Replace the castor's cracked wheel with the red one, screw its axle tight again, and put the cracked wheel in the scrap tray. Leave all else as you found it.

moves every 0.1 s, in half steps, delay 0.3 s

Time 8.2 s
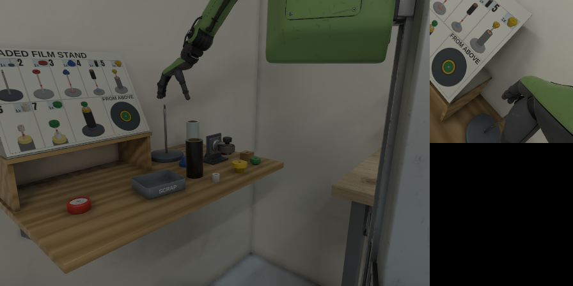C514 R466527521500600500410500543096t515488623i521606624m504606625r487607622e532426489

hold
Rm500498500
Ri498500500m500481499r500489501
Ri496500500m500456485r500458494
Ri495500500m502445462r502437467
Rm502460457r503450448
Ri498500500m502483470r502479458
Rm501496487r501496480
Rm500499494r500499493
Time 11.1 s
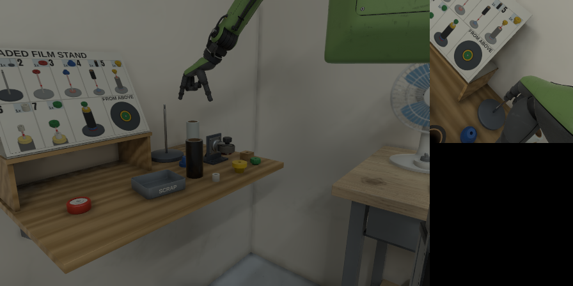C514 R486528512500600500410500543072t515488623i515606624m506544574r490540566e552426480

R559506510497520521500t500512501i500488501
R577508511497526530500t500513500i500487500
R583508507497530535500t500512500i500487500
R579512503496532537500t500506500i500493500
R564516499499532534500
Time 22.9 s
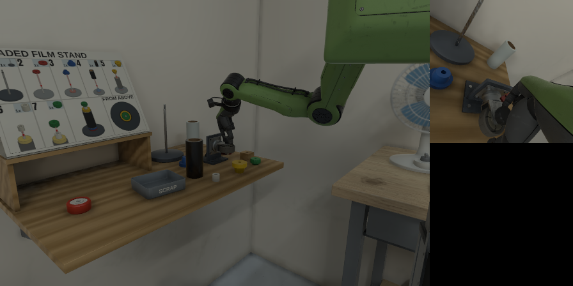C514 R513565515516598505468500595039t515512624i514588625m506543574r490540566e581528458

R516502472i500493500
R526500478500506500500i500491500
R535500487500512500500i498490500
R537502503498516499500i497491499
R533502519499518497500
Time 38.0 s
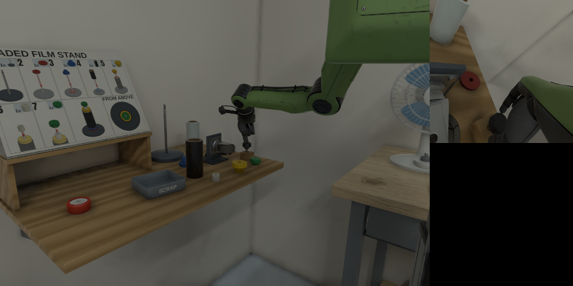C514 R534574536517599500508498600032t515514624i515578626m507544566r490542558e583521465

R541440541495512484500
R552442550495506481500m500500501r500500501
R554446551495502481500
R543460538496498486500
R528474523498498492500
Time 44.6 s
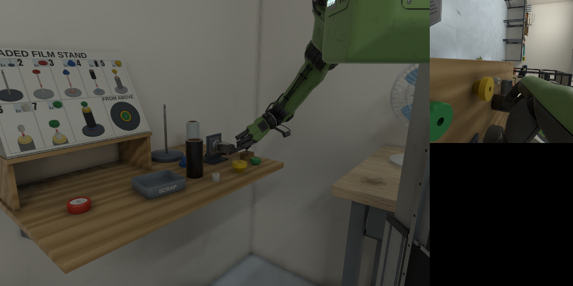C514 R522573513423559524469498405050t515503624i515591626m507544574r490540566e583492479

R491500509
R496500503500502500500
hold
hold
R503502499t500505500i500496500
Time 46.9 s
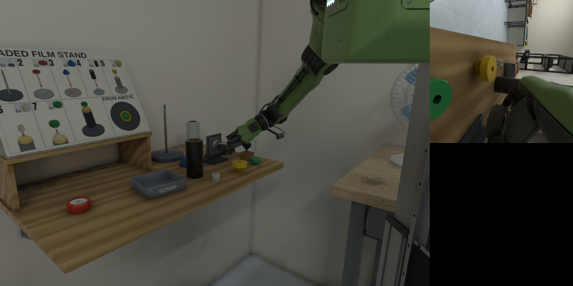C514 R516575519427558535457500410034t515513624i515580625m507544569r490540561e581495479

R536496468500480500500m500500497r500501498
R533490461497476501500
R516472451491470500500
R493454439486462497500m500501499r500501499
R468444422479458493500
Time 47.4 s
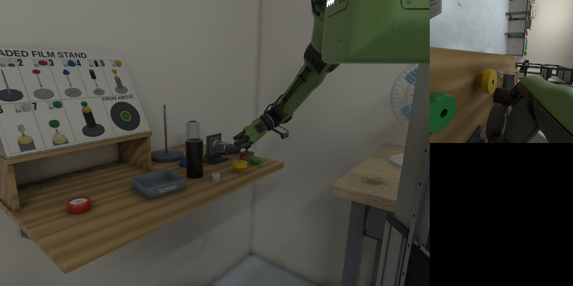C514 R522574514423558526468500405034t515513624i515580625m507544565r490541557e584493479

R450444410474460490500
R439454400475468488500
R436470393479476488500
R434488392487488490500
R430502396496502495500
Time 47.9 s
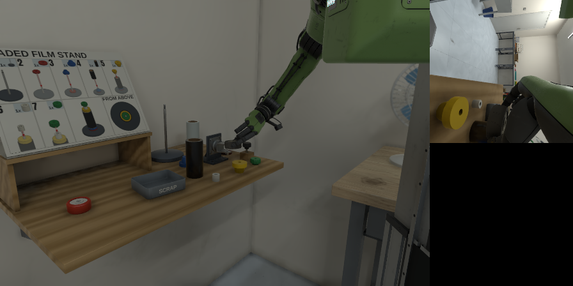C514 R519564495422563492499486401034t515513624i515580625m507545563r490542556e579481484

R425512408503516502500
R421516424508528507500
R421516444513536510500
R422516463515542511500
R425512479515548511500
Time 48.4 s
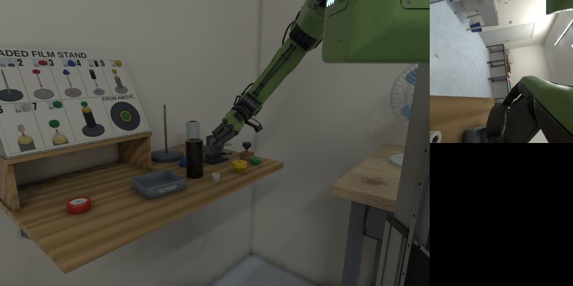C514 R500562468427566481504477403034t515513624i515580625m507545563r490542556e573477486

R426508489516550509500
R433502497513552505500
R440500501512554502500
R448498503510556499500
R454500504506556494500
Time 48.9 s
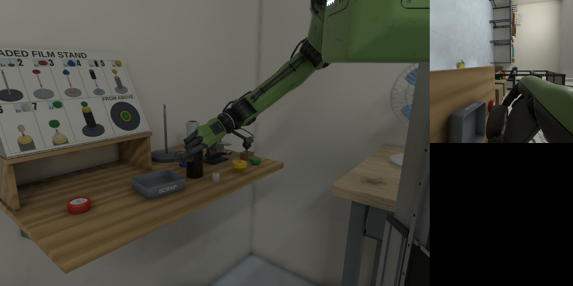C514 R480565459422560519468488406034t515513624i515580625m507545563r490542556e581492480

R459502500500554491500
R460506494497552489500
R462520486492544486500
R467536481490532485500
R478538486492518489500
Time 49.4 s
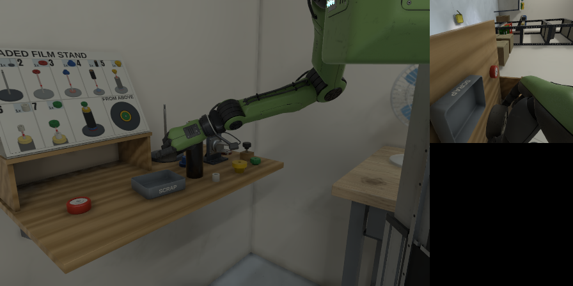C514 R468565461443560557427496432034t515513624i515580625m507545563r490542556e581515465

R491528492
R498516499498502499500
R500506500
hold
hold
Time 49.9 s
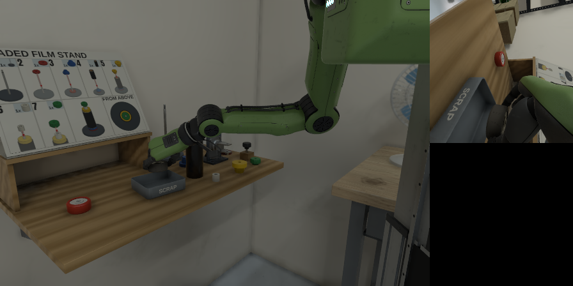C514 R462572458465568565412501452034t515513624i515580625m507545563r490542556e572532448

hold
hold
R502508501500498500500
R502518501
R502532501500498500500
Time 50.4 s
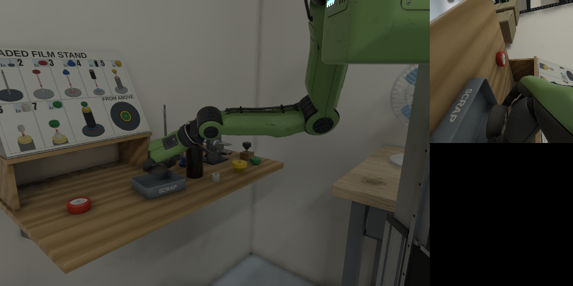C514 R462573458465568564412500452034t515513624i515580625m507545563r490542556e571532447

R501540498500496500500
R501542498
R500536500500498500500
R500524500500498500500
R501514498
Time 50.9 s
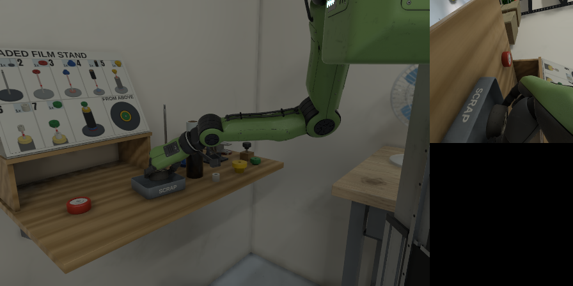C514 R462579458464568564413500450034t515513624i515580625m507545563r490542556e571533445

R501506498
hold
hold
Rt501507500i501493500
Rt501500500i500499500
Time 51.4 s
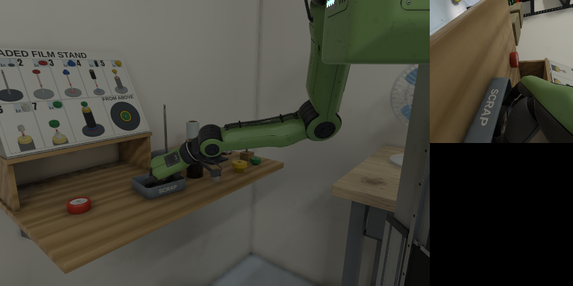C514 R462585458463568563414500449034t515513624i515580625m507545563r490542556e571535442

Rt500499500i500501500
Rt500498500i500503500
Rt499497500i500504500
Rt500496500i500504500m500499503r500499502
R501492498t500497500m500500506r500499505
R501484498m500500506r500499505
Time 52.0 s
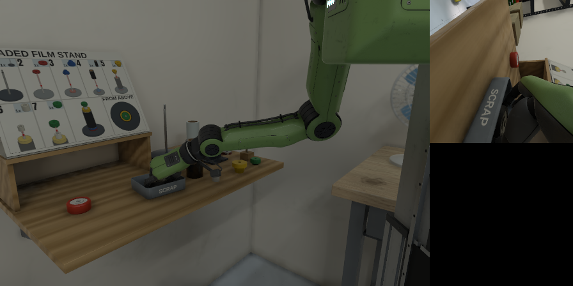C514 R462585458463568563414500449037t515511624i515582625m507545563r490542556e571535442

R501470498500502500500m500500506r500499506
R500458496m500499505r500499505
R492448486502500501500m500499504r500499504
R481448473503498502500
R463456459505494503500r500500501
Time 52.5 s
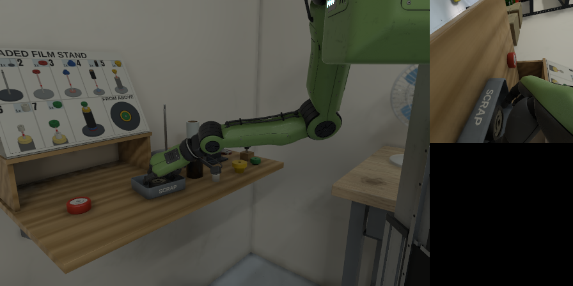C514 R462582458463568563414500450043t515507624i515586625m507544570r490541562e572534444

R447472447504492505500
R430486436506488506500
R423496429507484504500
R419502423507484504500
R419504423505484503500
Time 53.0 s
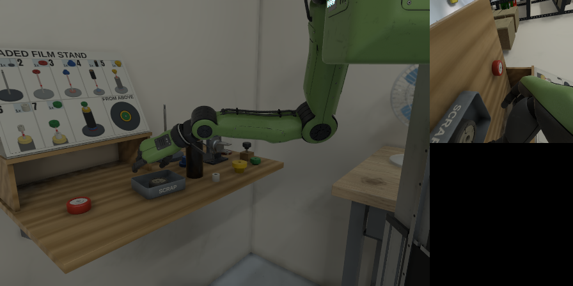C514 R455570450460565564415500447042t515507624i515586625m507543574r490540566e566537439

R422508422505484503500
R426510427504486505500
R436518439503488504500
R449524456503492504500
R467524473501494503500
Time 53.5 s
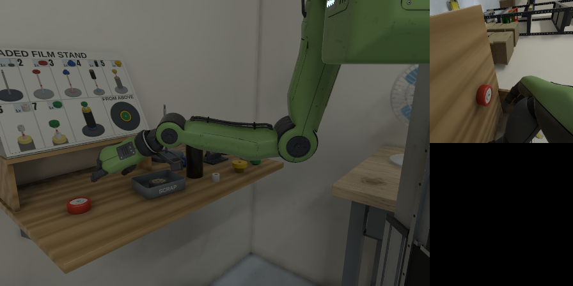C514 R433570431449560562423501436042t515507624i515586625m507543574r490540566e548542418

R484518487
R496510495
R499504497500500500500
hold
hold
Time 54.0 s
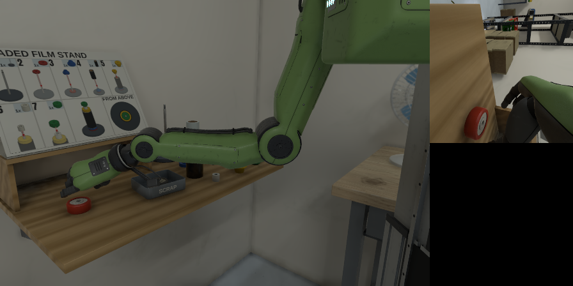C514 R421576421443557559428500431042t515507624i515586625m507543574r490540566e538541410

hold
hold
R496506503t500495500i500506500
R493514505
R490524510
R486532513500502500500t500498500
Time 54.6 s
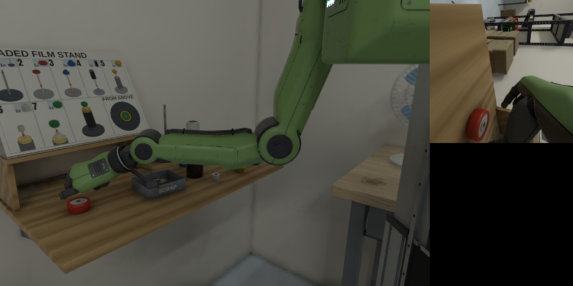C514 R421576421443557559428500430043t515507624i515586625m507543574r490540566e537541409

R488536514
R489532512
R492524509
R494516506500500500500
hold
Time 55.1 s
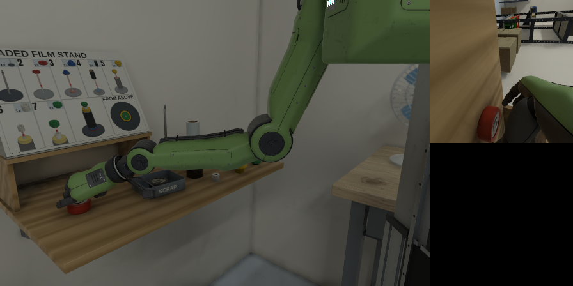C514 R418584423444557560427500431051t515502624i515592625m507543574r490540566e533540410

hold
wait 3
R501502498
hold
hold
hold
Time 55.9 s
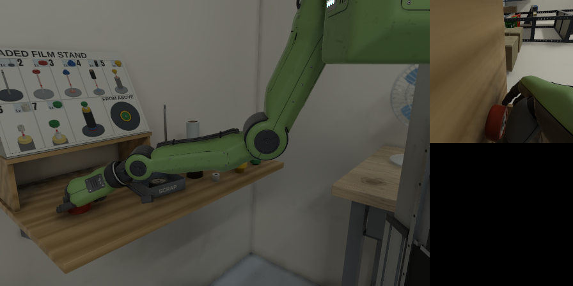C514 R417587425444557560427500432051t515502624i515592625m507543574r490540566e531539411

Rt500505500i500496500
R500498500497500501500
Rt500505500i500495500
R500500500500500500500t500504500i500495500
Rt500504500i500495500
Rt500504500i500495500
Rt500504500i500495500
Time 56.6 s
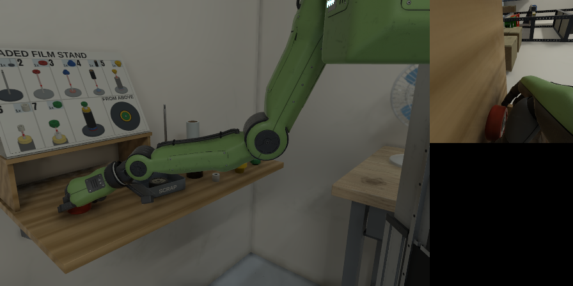C514 R417587424444558560427499432043t515507624i515587625m507543574r490540566e531539411

Rt500504500i500495500
Rt500499500i500499500
Rt500504500i500495500
Rt501510499i501490499m500500497r500500497
Rt501514499i501488499
Rm500500497r500500497
Rt500515498i501486498m500500497r500500497
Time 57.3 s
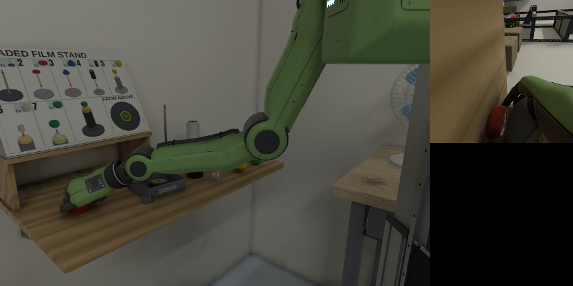C514 R417587424444558560427500432037t515510624i515581626m507543574r490540566e531539411

R500498500m500500497
R500492500m500500497r500500497
R502482501t501514499m500500497r500501497
R506464506499502502500
R516448513498504503500m500500497r500501498
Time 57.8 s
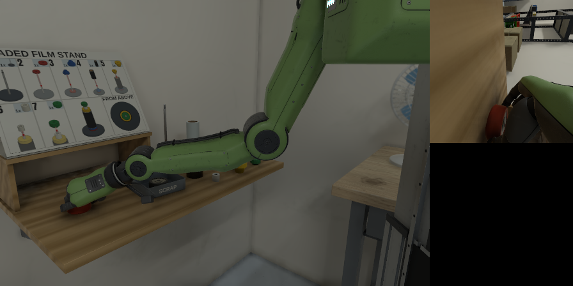C514 R417586424444558560427500432034t515512624i515579625m507543568r490540561e531539411

R537442532495506509500
R560444552495508513500
R583452569495508520500m500501499r500501499
R596460579495504525500
R602468580498494529500
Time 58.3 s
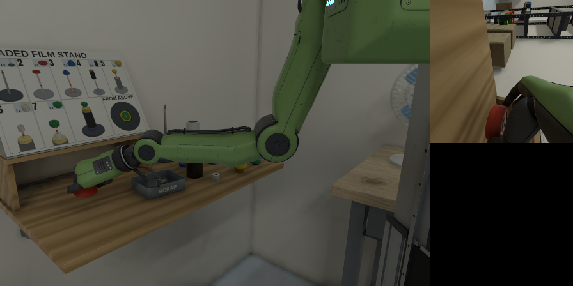C514 R423575429444557561424495435034t515512625i515579625m507543564r490541557e538541414

R605470575500482530500
R606474560500470525500
R605478542499458518500
R604486531496450511500
R603494525495446504500
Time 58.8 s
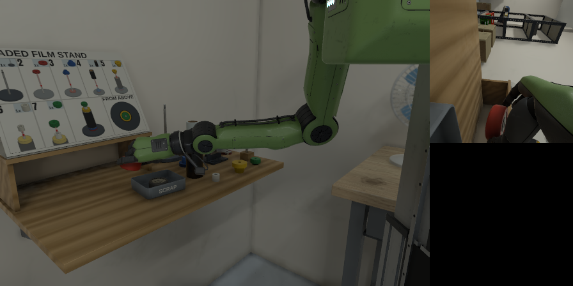C514 R449565448429544554432476431035t515512625i515579625m507544563r490542556e568537439

R606500527495446497500
R609502534495446493500
R612500546495450488500
R611496560497454485500
R605494575500460484500
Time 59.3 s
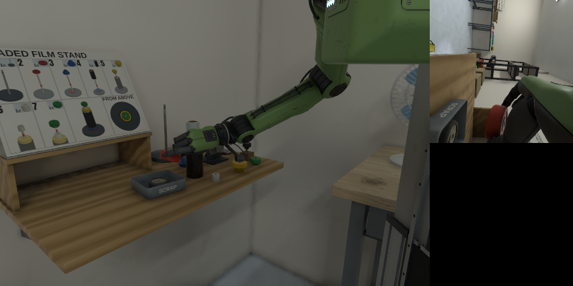C514 R476563454410542514472470409035t515512625i515579625m507544563r490542556e585510469

R598492587503468486500
R588492597509478489500
R581494605512488491500
R573502607519500495500
R568514607523510499500
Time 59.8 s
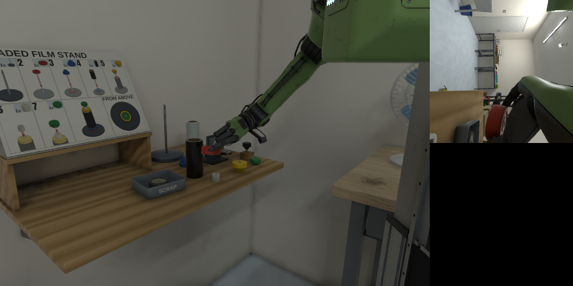C514 R504562471418554482502471404035t515512625i515579625m507544563r490542556e581487482

R561528605527522501500
R553540598529530502500
R535546581525534500500
R518544563518534501500
R504532541512526500500
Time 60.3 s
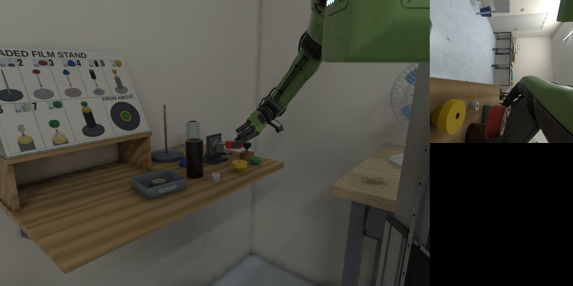C514 R522566499419559498494489401035t515512625i515579625m507544563r490542556e581484483

R495518525505516498500
R494508510503508499500
R498504503
hold
hold
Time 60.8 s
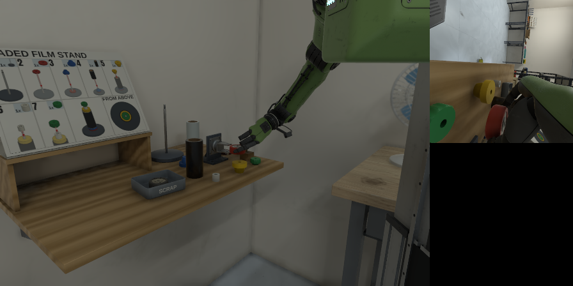C514 R525574512421558522473500404035t515512625i515579625m507544563r490542556e584492479

R497500501
R495500504500502500500
R492500507499504502500
R488502509499506502500
R484502512500508500500
R480500516500510500500t499514498m500501499r500501499
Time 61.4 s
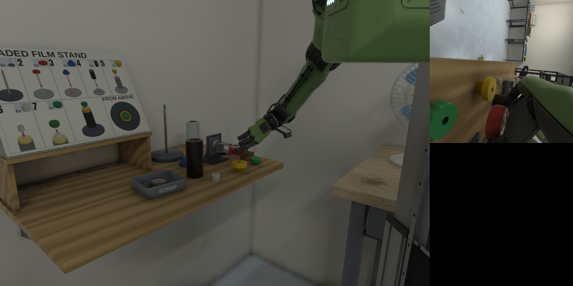C514 R524574513422557524471500404035t515512625i515579625m507544563r490542556e584492479

R476500519500510500500
R477500517500510500500
R480498516500510500500
R483498514500508500500
R488498509500506500500
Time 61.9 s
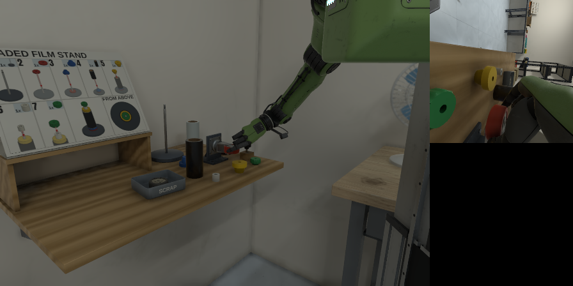C514 R519574517424557530463500407035t515512624i515579625m507545563r490543556e583494479

R493500505
R496500503
hold
hold
hold
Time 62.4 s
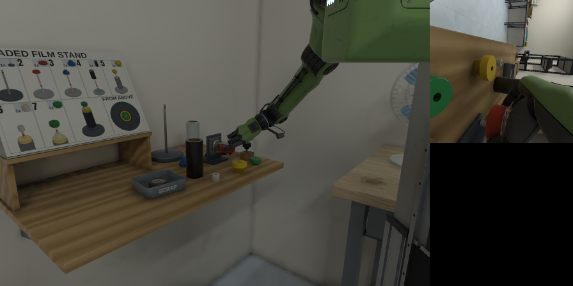C514 R516574519426557535458500409035t515512624i515579625m507545562r490543555e581495479

Rt500510499i501490499
R501500498500502500500t500504500i500496500
Rt500499500i500501500
Rt500498500i500502500
Rt500497500i500503500
Rt500496500i500504500
R505496496500496500500t500496500i500506500m500499505r500498504
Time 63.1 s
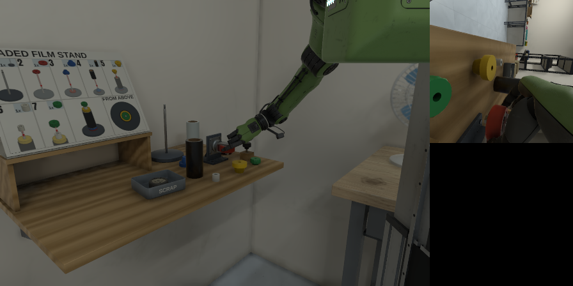C514 R516574519426557535457500410037t515511624i515580625m507545562r490543555e581495478

R511494492500492500500m500498507r500497506
R520492484501486498500m500498507r500497507
R527486481501480498500m500500506r500499506
R526472487498478495500m500500505r500500504
R516458500494478485500
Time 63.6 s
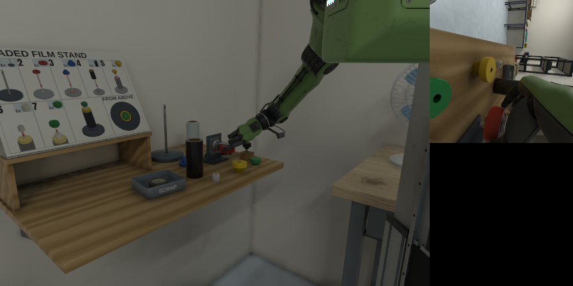C514 R517574519425557533460500408044t515506624i515587625m507544567r490541559e581494479

R489448515493486476500r500500501
R459444528491496467500r500500501
R426450534494512462500
R405460534495528463500
R397476525498540471500
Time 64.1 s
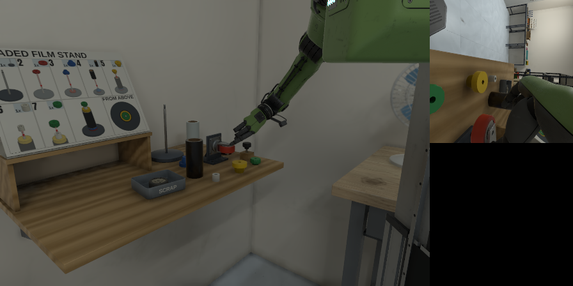C514 R521566517427566519476500403045t515506624i515588625m507543574r490540565e579484483

R399488517502548480500
R410500509502554492500
R420506503503556502500
R434510500506556510500
R444510498507556516500
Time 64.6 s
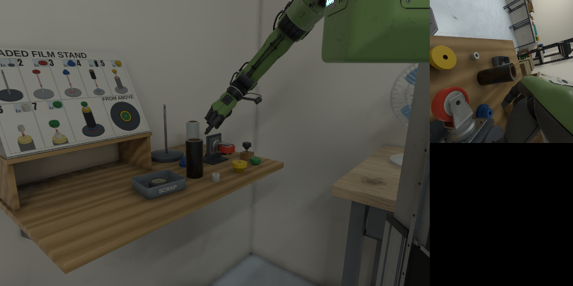C514 R499558525456584531452507413045t515506624i515588625m507543574r490540566e563469488

R452508496506556517500
R458502493505554519500
R465496492507554520500
R471490491507556520500
R475484491504558521500
